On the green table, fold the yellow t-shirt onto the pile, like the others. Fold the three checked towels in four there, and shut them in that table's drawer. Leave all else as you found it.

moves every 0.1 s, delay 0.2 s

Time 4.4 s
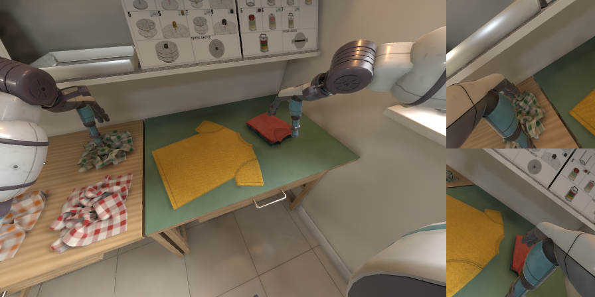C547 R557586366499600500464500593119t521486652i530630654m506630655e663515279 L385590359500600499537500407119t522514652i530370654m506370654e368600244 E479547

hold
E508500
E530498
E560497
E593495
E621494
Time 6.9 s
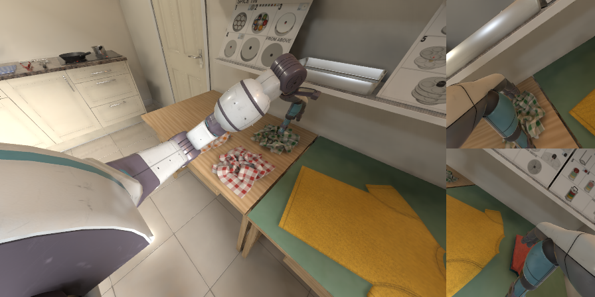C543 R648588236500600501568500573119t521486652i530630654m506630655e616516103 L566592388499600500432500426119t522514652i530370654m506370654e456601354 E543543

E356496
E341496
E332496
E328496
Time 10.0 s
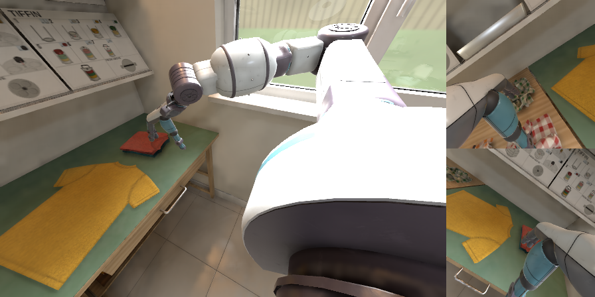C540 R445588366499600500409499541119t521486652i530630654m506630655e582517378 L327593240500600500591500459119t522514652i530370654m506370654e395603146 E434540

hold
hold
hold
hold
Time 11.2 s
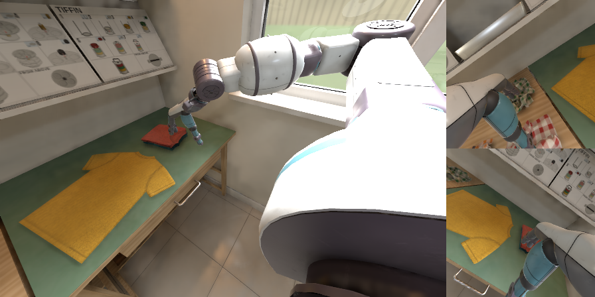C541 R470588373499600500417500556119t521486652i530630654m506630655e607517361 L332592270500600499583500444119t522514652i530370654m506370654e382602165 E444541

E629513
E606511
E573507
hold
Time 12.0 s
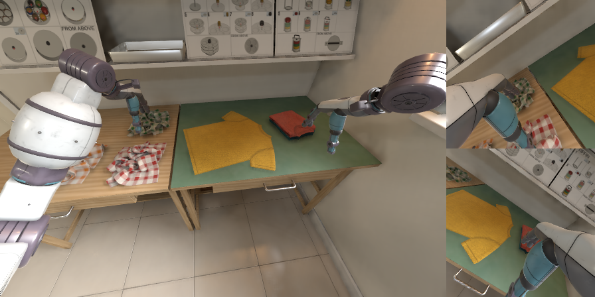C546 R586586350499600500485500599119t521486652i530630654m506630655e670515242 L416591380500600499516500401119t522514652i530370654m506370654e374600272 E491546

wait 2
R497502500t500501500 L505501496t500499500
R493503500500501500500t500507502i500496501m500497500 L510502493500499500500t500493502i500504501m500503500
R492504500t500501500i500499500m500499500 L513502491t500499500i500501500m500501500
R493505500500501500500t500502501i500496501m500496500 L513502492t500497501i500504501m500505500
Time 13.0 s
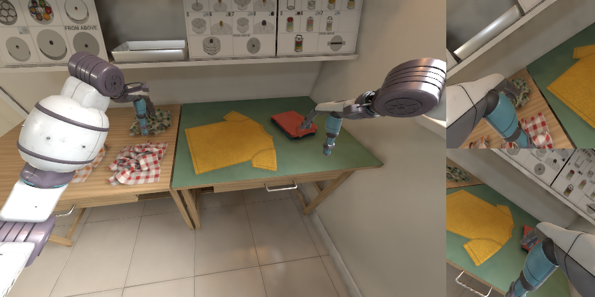C546 R582589349499600500487500599115t521490653i530625655m506626654e671524245 L423592376500600500517500401114t522509653i530375655m506374654e376603272 E491546

R489506500500501500500t500504500i500496500m500495500e493478512 L515505490500499500500t500484502i500511502m500507500
R489507500500502500500t500505500i500496500m500495500e492478514 L515505490t500496500i500504500m500502500
R489509500t500505500i500496500m500495500 L517508489499499500500i500501499m500505500
R489509501500501500500t500505500i500496500m500495500 L518506489t500503499i500499499m500505500
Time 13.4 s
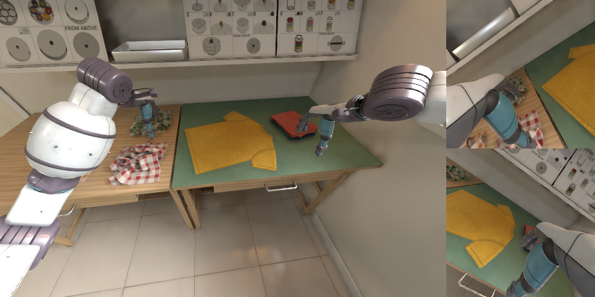C546 R579591349500600500489500599101t522498653i530619655m506620654e669518249 L429594372500600500518501402101t522502654i530381656m506379654e377605271 E491546

R488510501500502500500t500504500i500496500m500495500 L519508488500499500500t500498499i500502499
R487510501t500504500i500496500m500495500 L518508488500498499500t500495500i500506500m500506500
R487511500500502501500t500504500i500496500m500495500 L518509488m500505500
R488511500500502501500t500504500i500495500m500495500 L519510489500499500500t499496500i500505500m500506500
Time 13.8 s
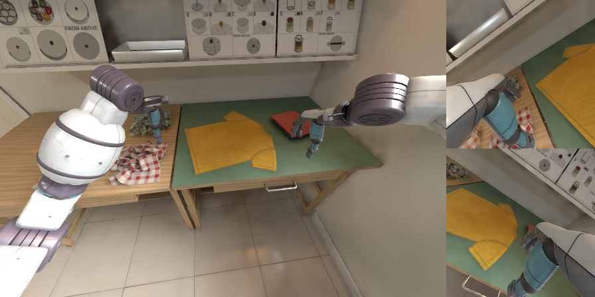C546 R574595350500600500492500600090t522503653i530614655m506614654e665509256 L437597367499600500520500402093t522498654i530385655m506385654e380609271 E491546

R488512501500502500500t500504500i500496500m500495500 L520511489500499500500t500496500i500505500m500505500
R487512501500502500500t500505500i500495500m500495500 L519511489500498500500t500495500i500506500m500505500
R487513501500503500500i500496500m500495500 L518511489t500493500i500505500m500505500
R487513501501503500500t500505500i500495500m500495500 L518511489499498500500t500495500i500505500m500505500
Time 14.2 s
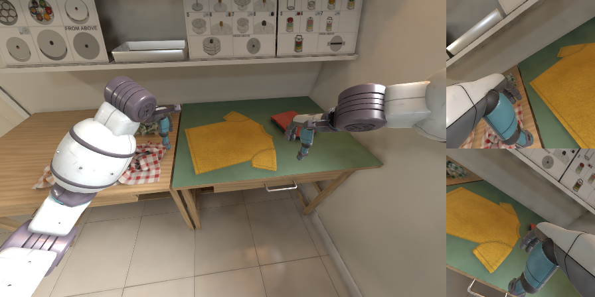C546 R568600350500600500495500600080t522508653i530608655m506608654e660504265 L445601362500600501522501403081t521493653i530391655m506392654e384613270 E491546

R488513501501502500500i500496500m500495500 L519512490i500505500m500505500
R489513501500502501500t500505500i500495500m500495500 L519512491500499500500t500496500i500505500m500505500
R489514501500502501500i500495500m500495500 L517512491500499500500i500505500m500505500
R489514501500502500500t500505500i500495500m500495500 L516513491500498500500t500495500i500505500m500505500e507507499
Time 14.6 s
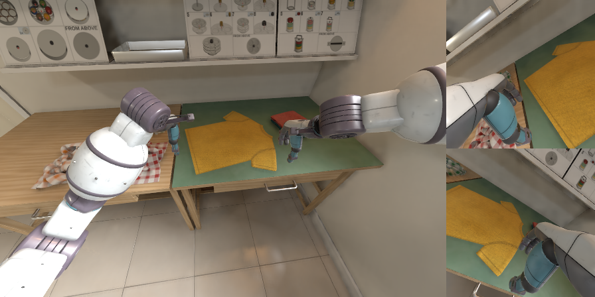C546 R563606351500600500499500600069t522513653i530603655m506602654e655501274 L453606357500600500525500403069t522487653i530398655m506398654e389617270 E491546

R489514501500503500500i500495500m500495500 L515514493i500505500m500505500
R490513501500503500500t500504500i500495500m500495500 L515514493500499500500t500496500i500505500m500505500
R490514501500502500500t500504500i500495500m500495500 L514513493t500496500i500505500m500505500
R491514501500502500500t500504500i500495500m500495500 L514513494499499500500t500496500i500505500m500505500
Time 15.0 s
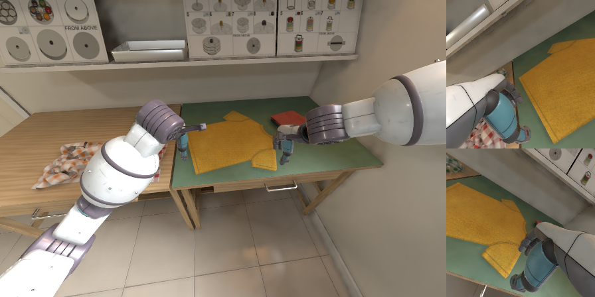C546 R558612351500600500503500600059t522518653i529597655m506596654e649501283 L460611353500600500527501404058t522483653i530404655m506404654e392620269 E491546

R492513501500502501500t500504500i500495500 L513514495499498500500t500496500
R492512501501502501500t500504500i500496500m500497500 L512514495t500496500i500504500m500503500
R493512501501502500500t500504500 L511513495500499500500t500495500i500502500
R493512501500502500500t500504500i500497500m500498500 L510512495t500495500i500503500m500502500
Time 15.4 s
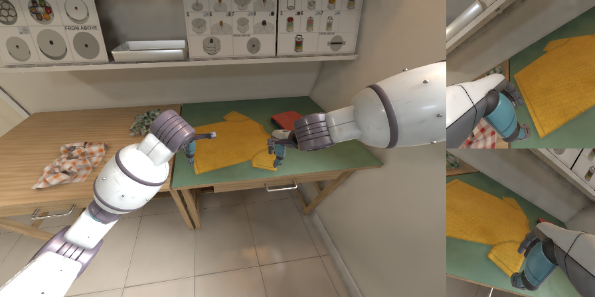C546 R555617351500600499506501600049t522521653i529592655m506591654e644502290 L466616351500600500529500404049t522479653i529409655m506409654e396624268 E491546

R493512501500502500500t500501500i500499500m499500500 L509512496500499500500t500499500i500501500m499500500
R493512501t500508499i500493499m500497500 L509512496t500492498i500507499m500503499
R494511501500501500500t500501500i500499500m500499500 L509512496500499500500t500499500i500501500m500501500
R495510501500502500500t500502500i500498500 L508510497t500497500i500502500e502503497
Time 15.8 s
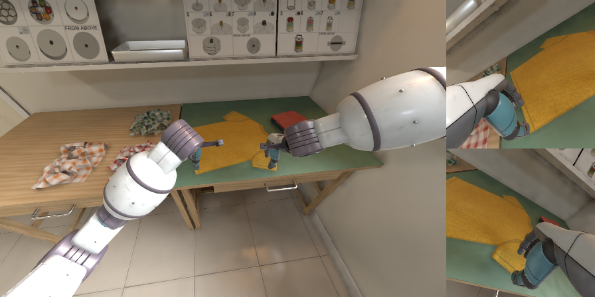C546 R551623352500600500510500600041t522526653i529588655m506588654e640504296 L471623349500600500530500405041t522473653i529413655m506412654e399627266 E491546

R496506500t500510498i500494499m500496499 L505506498t501489498i500506498m500504499
R498502500t500501500i500501500m500499500 Lt500501500i500499500m499500500
Lt499501500m500500501
L500500500m500499501
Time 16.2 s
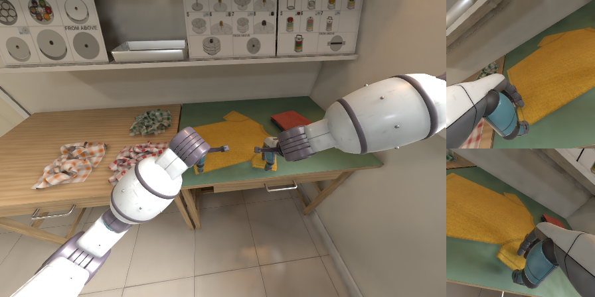C546 R549627352500600500512500599035t522530653i529584654m506586654e636506301 L474627347499600500531500405034t522469653i529416654m506413654e400629265 E491546

hold
R501502502 L501502502
R501503504 L501503503500500499500
R501504504 L502504503
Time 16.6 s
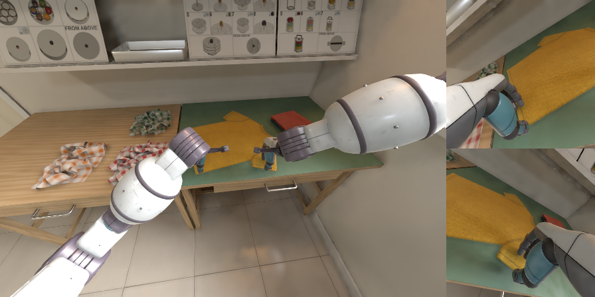C546 R549627353500600500512500599035t522530653i529586655m506586654e636506301 L474627348499600500531500405035t521470653i529414654m506414655e400629265 E491546

R501504504 L501505503
R501505503 L501505502
R500505501 L500505501501500500500
R500505500 L500505500
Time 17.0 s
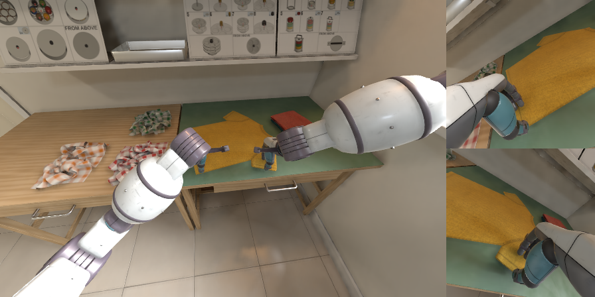C546 R549629354500600500512500599035t522530653i529586655m506586654e636507301 L475629349500600500531500405035t521470653i529414654m506414655e401629264 E491546

R500505500 L500506500
R500505500 L500506500
R500506500 L500506500
R500500500 L500499500
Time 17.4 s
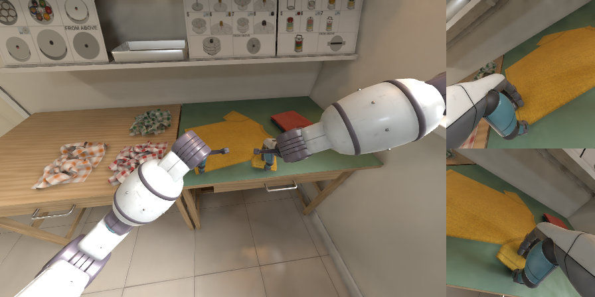C546 R549631355500600500512500599035t522530653i529586655m506586654e635508302 L475631349500600501531500405035t521470653i529414654m506414655e400630263 E491546

Ri501501500m500501500
Rm500501500
hold
Rm500501501 L500499500
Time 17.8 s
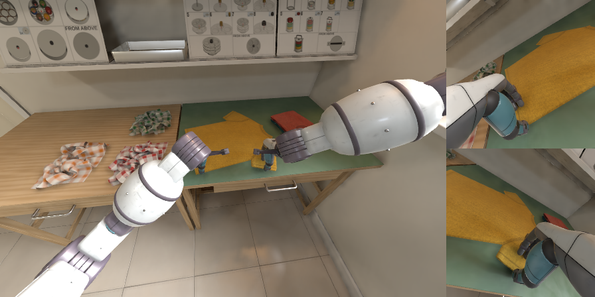C546 R549631355500600500512500599035t522530653i529586654m506586654e635508303 L475631349500600501531501405035t521470653i529414654m506414655e400630263 E491546

Rm500501501
hold
R500501500 L500502500
R500502500 L500503500
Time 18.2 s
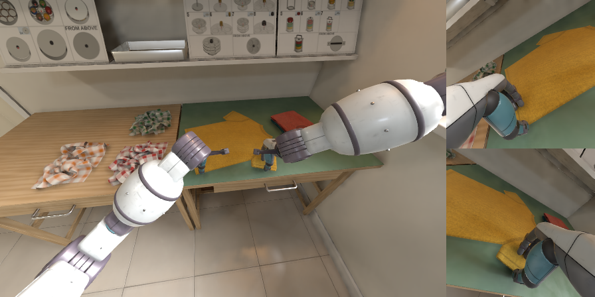C546 R549631355500600500512500599036t522530653i530586654m506586654e635508303 L475631349500600501531501405035t521470653i529414654m506414655e400630263 E491546

Ri499500501m500502501 L500503500
R500503500 L500504500
hold
R501503501t500502500i500498500m500499500 L500503501t500498500i500502500m500502500
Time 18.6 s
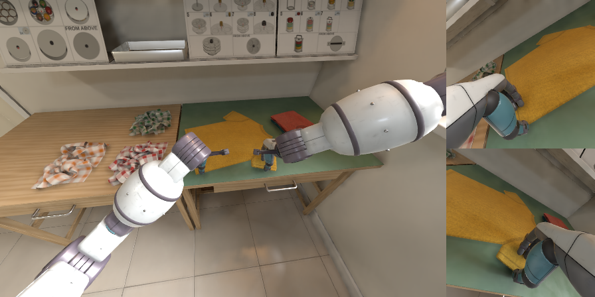C546 R549631355500600500512500599036t522530653i530586655m506586654e635509303 L475632349500600501531501405035t521470653i529414654m506414654e400630263 E491546

R501503502t500507499i500494499m500498500 L500503502t501493499i500504499
R501503502t501517496i500488497m500494498 L500503502t502482496i500510497m500505498
R501503502t502528491i500480494m500491497 L500504502t503471491i500517495m500509497
R500503502t503531489i500478492m500489496 L500503502t503470489i500520494m500511497
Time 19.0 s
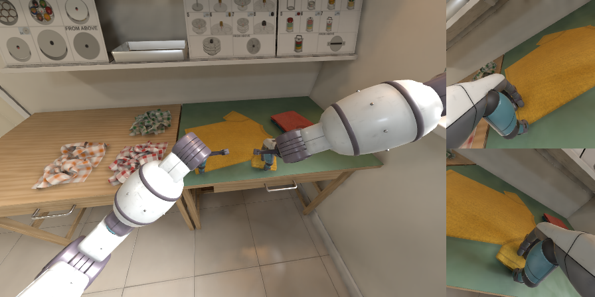C546 R549631355500600501512499599030t522534653i530584655m506584654e635509303 L474632350500600501531501405030t522466653i529416654m506416654e400630263 E491546

R500502502i500484494m500491497 L500502502
R500501502i500487496m500493499 Lt501487496i500511497m500507499
R501502502t502516494i499486496 L499502502i500511496m500505499
R500503502t502517493i499484495m500496500 Lt502489496i499513496m500505499
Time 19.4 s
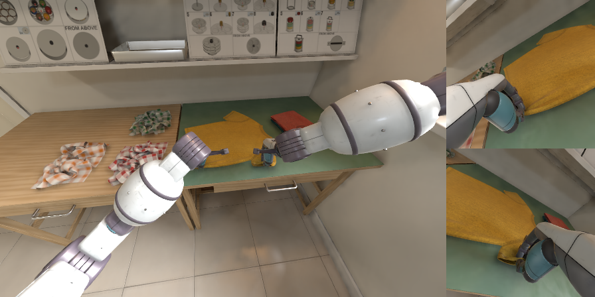C546 R549632356500600500512500599000t523553648i530571651m506572650e635509303 L474633350500600501531501405000t523442645i530430651m506426651e400630263 E491546

R500503503t502518493i499483494m500496499 L499503503t502488496i499514496m500505500
R501503503t502520492i499482493m500495499 L499503504t502487494i499515495m501505499
R501503503 L498504504t503485494i500516494m501505499
R501504504t502521491i499481493m501496500 Lt503483493i500517494m500506499
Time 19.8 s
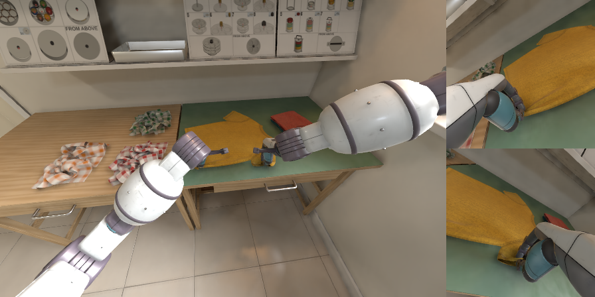C546 R549632357500600500512500599000t523553648i530570653m506568650e635509304 L474633351500600501531501405000t522442647i529431652m506431651e400630263 E491546

R501504504t503522490i500480492m501496499 L498504503
R502504504i501479492 L499504504t503482492i499517493m500506498
R502504504t504524490m500495499 L499504505t504480491i499518492m501506497
R501504504
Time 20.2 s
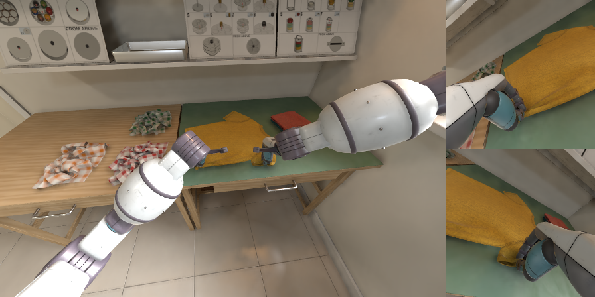C546 R549631358500600500511500599000t522553649i528570653m506566651e635509304 L474632352501600501531501405000t522442648i530432653m506433652e400630264 E491546

R500504503i499479491m500495498
R500503503t503525489i498478491m500495498 Lm500506497
L499504502i498519492
Rt503526488m500494497 Lt503479490
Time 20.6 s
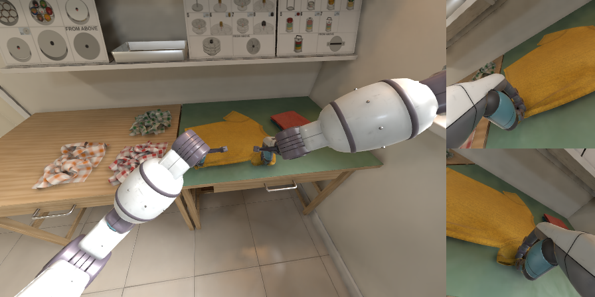C546 R550631358500600500512500599000t523553650i531569654m506565652e635509304 L474632353500600501531501405000t522442648i531432653m506434652e400630264 E491546

Ri500477490 L499503502
Rt504527488
Li501520491m501506498
Rm501494498
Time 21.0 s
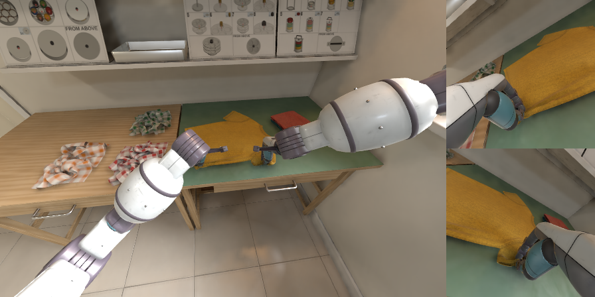C546 R550631359500600500512500599000t523553650i531569654m506564651e635509304 L474632353501600501531501405000t521442648i528431653m506434651e400630264 E491546

Rt503527487
Lt504478490m500506497
hold
Ri495478490 Lm500506497
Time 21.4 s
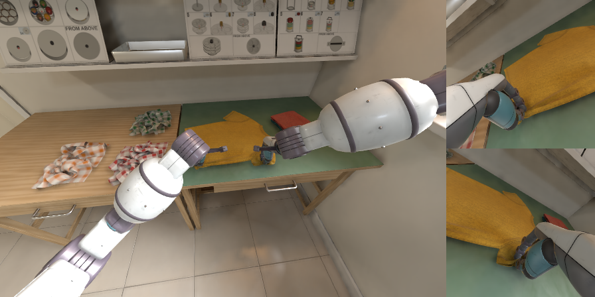C546 R550631359500600500512500599000t523553651i534568654m506565652e635509303 L474632353500600501531501405000t522442648i532432653m506435652e400630264 E491546

Li497520491
hold
Lt503478489i497521491
Ri502476489
R501504501499500500500t505528487m501493497
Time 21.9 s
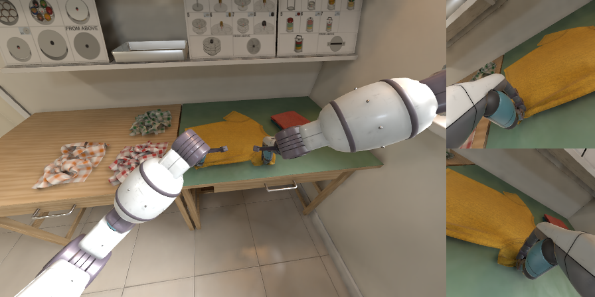C546 R549631359500600500512500599000t521553651i527569654m506564652e635509304 L474632353501600501531501405000t522441649i530431654m506436651e401630264 E491546

Lm501505498
hold
R500504500
hold
hold
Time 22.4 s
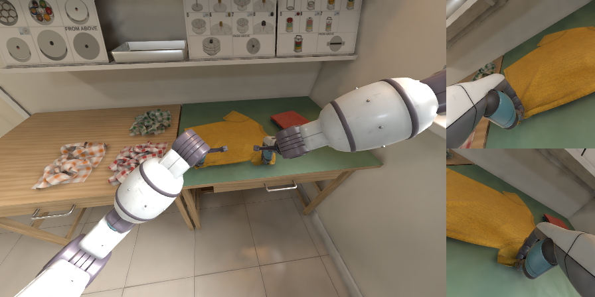C546 R550631359499600500512500599000t522553651i528569654m506565653e635508303 L474632353501600501531501405000t521442649i526430654m506437652e400630264 E491546

hold
Ri500475489 Li503523490
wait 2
Rt503529486m500492496 Lm500505497
Ri495478490
hold
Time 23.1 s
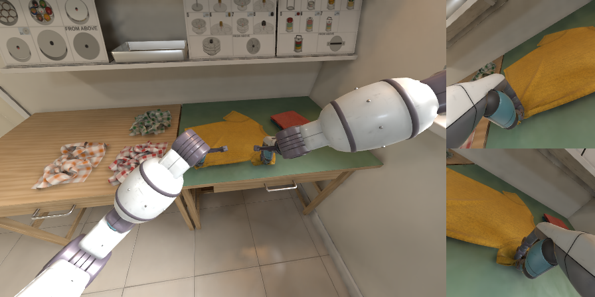C546 R550631359499600500512500599000t523553651i533567654m507565653e635509303 L474632353501600501531501405000t521442649i525430654m506437652e400630264 E491546

hold
Lt505477489
hold
hold
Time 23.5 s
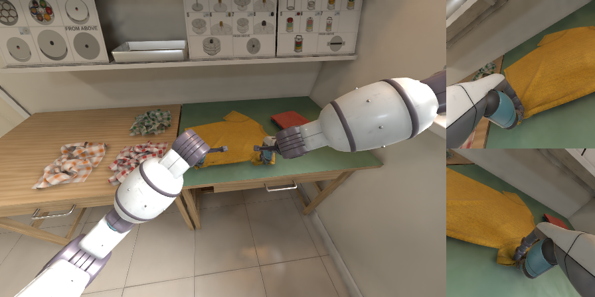C546 R550631359499600500512500599000t522554651i535565654m506565653e635508303 L474632353500600501531501405000t521442649i525430654m506437651e400630264 E491546

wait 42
R499497502499498500500 L498502501498499500500
R498490503498496500500 L498500502
R498485505498495500500 L498499502498500500500
R498484506498495500500m501491496 L498497501497500499500
R498484507498495500500 L498496502497500499500
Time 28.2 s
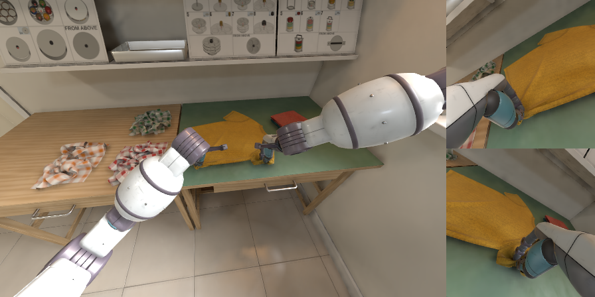C546 R549628359499600498508502600000t522554651i535565654m506565653e635507302 L473632353501600499532499405000t521442649i525430654m506437651e401629264 E491546

R498484507497495500500 L498495503498500500500
R497485508497495500500 L498495503498500500500
R497486510497494500500 L498495503497500499500m501506498
R496487511497494500500 L498496503497500499500
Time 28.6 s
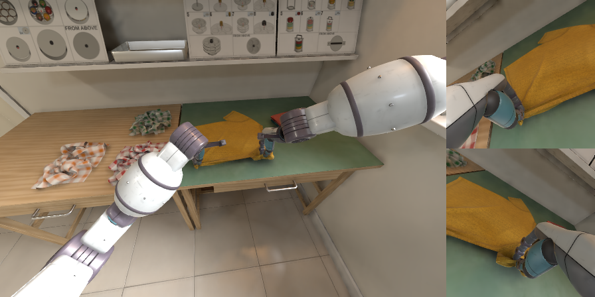C546 R548621362500600495500505600000t522554651i535565654m506565653e635501299 L473630354501600495532495405000t521442649i525430654m506437651e402629266 E491546

R495488513497494500500 L498496504497500499500
R494488515497493500500 L498496505497500499500t505476488
R494488518497492499500 L497496507497500499500m500506497
R492489521496492499500 L496496509497500499500
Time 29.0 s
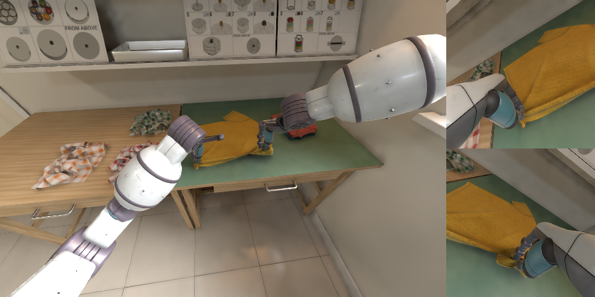C546 R547616367500600490491510599000t522554651i535565654m506565653e632495299 L472628355503600491532490406000t521442649i525430654m506437652e403627269 E491546

R491489524496492500500e485494509 L496495510497500499500
R491490526496491500500e493506509 L496496510496500499500i503524490
R491493526496491499500e496516512 L497497510496500499500
R491496526496491499500e496518513 L497498510497500499500
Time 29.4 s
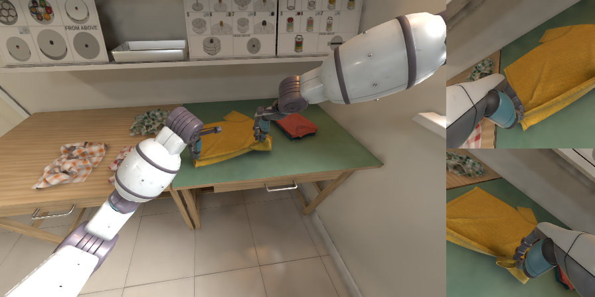C546 R543610376503599485479515597000t522554651i535565654m506565653e626489302 L471626359505599486531485406000t520442649i526430654m506437652e404626272 E491546

R491499525497491499500e491514514 L496499510497500498500i493517492m501506497
R491502525497491499500 L496501509496500498500t503484492i493509495
R492504520498492500500 L497501507497500499500
R496503510499496500500 Li494511495
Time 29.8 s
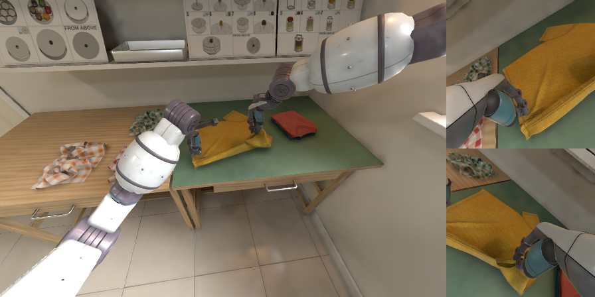C546 R539609387507598480466521592000t522555651i535565654m506565653e622495308 L469625362507598480531479407000t522434646i536442651m506438652e405623275 E491546

Li497515493
Li497516492
Lt503489494i496512494m501507497
Lt501495497i495504498m500504498
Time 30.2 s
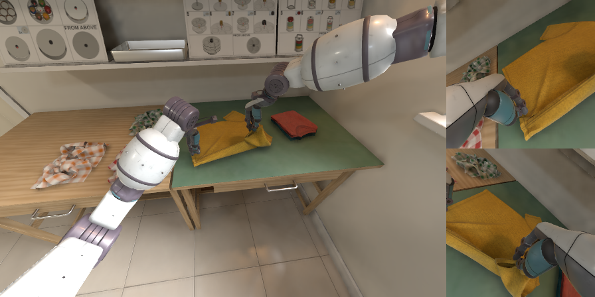C546 R538609391509597479462523589000t522555651i535565654m506565653e619497311 L469625364507597478531477408000t522432646i535441652m506437652e406623277 E491546

Lt500502500i497501500m500502500
Lt500509503i499498502m500499501
Lt499515504i500494503m500497502
Lt498515504i500494503m500497502
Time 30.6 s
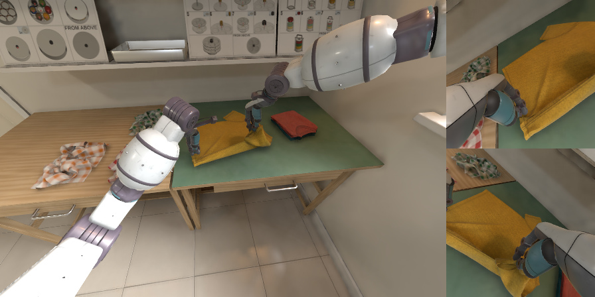C546 R538609391509597479462523590000t522555651i535564654m506565653e619497311 L469625364507597478531477408000t520433646i533440652m505437652e406623276 E491546

Lt498515504i501494503
Lt497514504i501493503m499496503
Lt497514504i502493503
Rt504527487 Lt497514503i502492502m499495503
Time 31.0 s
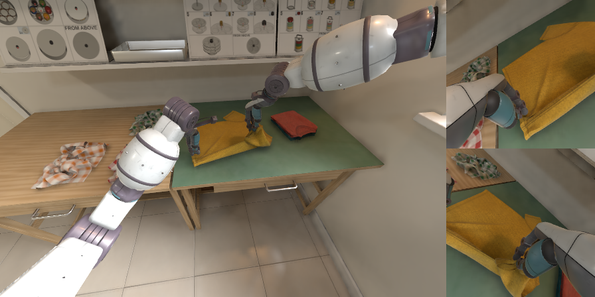C546 R538609391509597479462523590000t522555650i535565654m506565653e619497311 L469625364507597479531477408000t520436645i533440654m505438652e406623277 E491546

Lt496514503i503491503
hold
Li503490503
Lm499494503
Lt496513504
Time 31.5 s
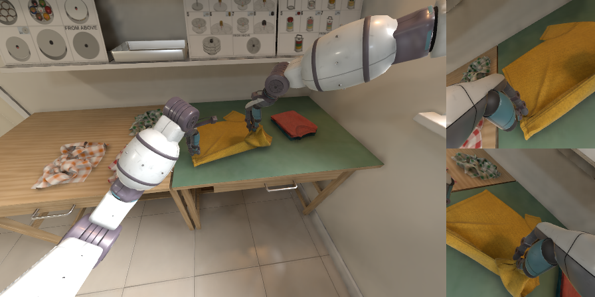C546 R538609391509597479462523590000t522555651i536565654m506565653e619497311 L469625364507597479531477408000t520437644i533441654m504438653e406623277 E491546

Ri493479490
Lt496519505i503489504m499496504
Lt496521505i503491504
Lt496520505
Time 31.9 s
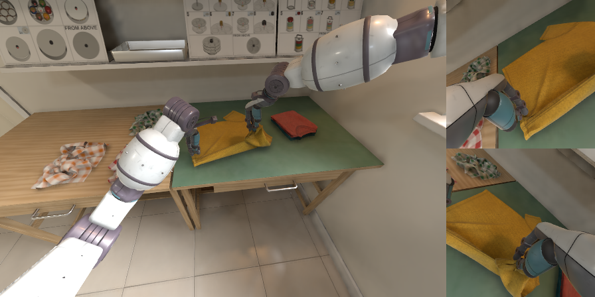C546 R538609391509597479462523590000t521556651i534565654m506565653e619497311 L469625364507597479531477408000t520438644i533441653m504438653e406623277 E491546

Ri496477489 Lt499510502i499500500m500499500
Rt505528487 Lt501505501i497502499m501500499
Lt502504502
Rm501490495 Lt503502502i498501500m501501499
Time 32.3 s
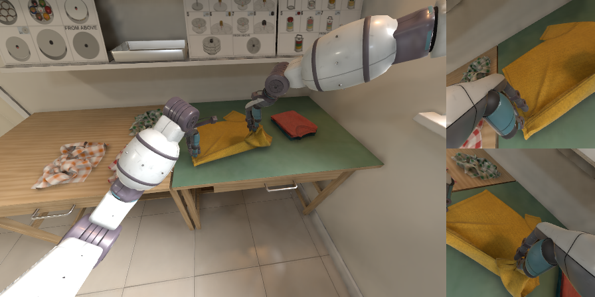C546 R538609391509597479462523590000t521555651i532566655m506565653e619497311 L469625364507597479531477408004t516457649i536432657m503434657e406623277 E491546

Lt503498500i498506498m501503498
Rt506528486i498475488 Lt504484495i497515494m501507496
Lt505472489i497522489m501511494
Lt504473490i498518491m501510495
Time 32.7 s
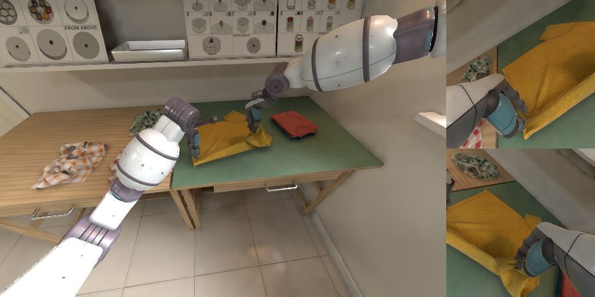C546 R538609391509597479462523590000t520556651i530567655m506566654e619497311 L469625364507597479531477408003t519460651i532437655m505436654e406623277 E491546

Rm501488494 Lt504481493i500514493m501505497
Lt505488496i504510495m501502499
Lt504494498i505506498m501499500
Lt503502500i505501500m500498501
